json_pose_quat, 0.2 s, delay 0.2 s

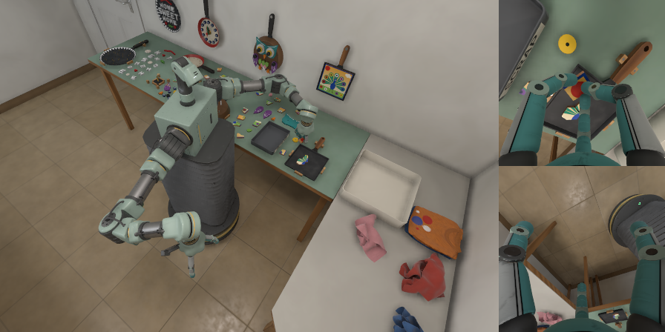R 312 -540 204, 0 0 -100, -31 95 0, 142, tips 0 -82 147, 71 41 147, -71 41 147. L 568 297 93, 6 21 -98, 58 79 21, 16, tips 0 7 142, 20 -5 146, -20 -5 146. Base. Camera 551 -760 1128, -16 58 -80, 94 33 5
{"right": {"position": [0.312, -0.540, 0.204], "rotation": [0.000, -0.158, 0.987, 0.002], "gripper": 0.142, "thumb": [0.000, -0.082, 0.147], "index": [0.071, 0.041, 0.147], "middle": [-0.071, 0.041, 0.147]}, "left": {"position": [0.568, 0.297, 0.093], "rotation": [0.001, -0.307, -0.945, -0.109], "gripper": 0.016, "thumb": [0.000, 0.007, 0.142], "index": [0.020, -0.005, 0.146], "middle": [-0.020, -0.005, 0.146]}, "base": [0.000, 0.000, 0.000]}

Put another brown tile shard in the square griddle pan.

{"right": {"position": [0.311, -0.539, 0.204]}, "left": {"position": [0.579, 0.291, 0.044], "rotation": [-0.021, -0.160, -0.977, -0.136], "gripper": 0.001, "thumb": [0.000, 0.007, 0.141], "index": [0.004, -0.002, 0.139], "middle": [-0.004, -0.002, 0.139]}}
